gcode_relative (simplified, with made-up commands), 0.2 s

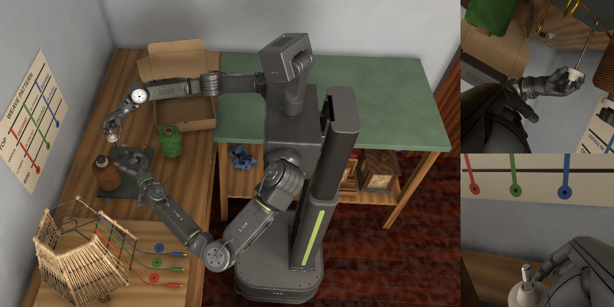R 725 -102 145, 3 67 -74, 100 -4 1, 25, tips 13 12 104, 13 61 105, 5 38 52, -8 36 47, -18 35 43. L 624 62 227, 90 -30 31, 22 94 26, 38, tips 12 -5 105, 12 -74 106, 5 -36 63, -8 -34 55, -18 -33 50. Base. Camera 182 884 1358, 4 -61 -79, -100 -7 0

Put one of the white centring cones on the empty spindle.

T1 G91 G1 X-0.6 Y-0.3 Z-41.2 A0.0 B0.0 C0.0 S9.7
T2 G91 G1 X0.0 Y0.0 Z0.0 A0.0 B0.0 C0.0 S37.6
